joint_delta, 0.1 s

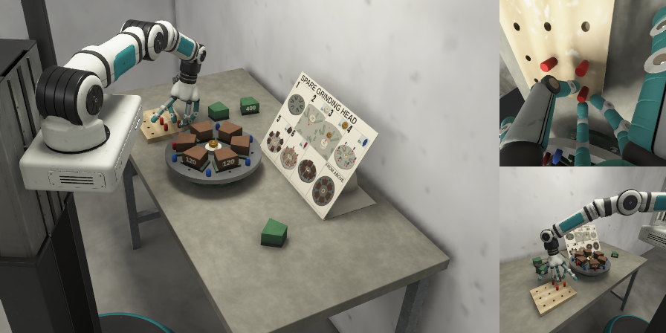R joints -76 86 37 9 72 97, 182 643 47, -20 -22 -95, 90 -43 -9, 24, tips 0 -20 147, 112 -36 129, 12 16 147, -12 16 146, -112 -37 129. Torso joints 822. Base. Camera 489 -1056 1082, -3 81 -58, 100 4 2

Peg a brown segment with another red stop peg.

R499499505497493501500t500500500i500500500m500500500r499500500l500500500 B500500500
